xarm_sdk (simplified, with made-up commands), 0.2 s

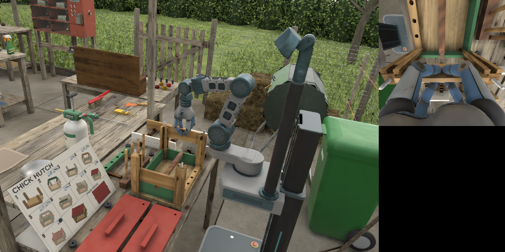R 437 -49 220, 1 -2 -100, 71 -70 2, 15, tips 0 -16 156, 16 0 156, 0 18 156, -18 0 156. Base. Camera 4 1245 950, 26 -85 -45, -94 -33 8
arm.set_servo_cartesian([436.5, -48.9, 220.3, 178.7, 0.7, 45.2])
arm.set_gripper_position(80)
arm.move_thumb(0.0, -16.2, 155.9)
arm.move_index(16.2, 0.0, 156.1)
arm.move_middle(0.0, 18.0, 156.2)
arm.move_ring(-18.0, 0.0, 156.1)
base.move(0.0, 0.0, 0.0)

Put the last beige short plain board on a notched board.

arm.set_servo_cartesian([436.6, -48.9, 179.2, 178.6, 0.5, 45.2])
arm.set_gripper_position(3)
arm.move_thumb(0.0, 5.9, 142.8)
arm.move_index(-17.8, -1.0, 131.2)
arm.move_middle(-1.0, -17.0, 131.2)
arm.move_ring(17.0, -1.0, 131.2)
base.move(0.1, 0.0, 0.0)
